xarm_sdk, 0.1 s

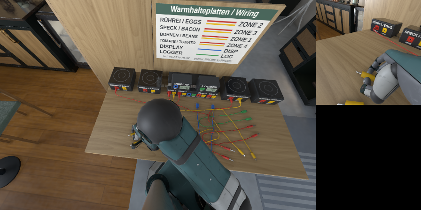R 23 465 808, -43 30 -85, 57 82 0, 1, tips 17 35 106, 19 57 107, 6 45 63. Base. Head 42 62. Camera -12 217 1579, 35 31 -88, 67 -75 0
arm.set_servo_cartesian([23.1, 464.9, 808.2, -179.9, -31.8, 145.2])
arm.set_gripper_position(7)
arm.move_thumb(17.4, 35.4, 105.6)
arm.move_index(18.9, 57.4, 107.4)
arm.move_middle(6.3, 44.9, 63.2)
base.move(0.0, 0.0, 0.0)
head.move(41.8, 62.1)

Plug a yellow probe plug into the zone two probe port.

arm.set_servo_cartesian([28.7, 466.3, 834.1, -178.8, -32.5, 143.1])
arm.set_gripper_position(0)
arm.move_thumb(19.4, 48.4, 98.6)
arm.move_index(20.9, 44.4, 99.4)
arm.move_middle(6.3, 44.9, 62.2)
head.move(41.7, 62.1)
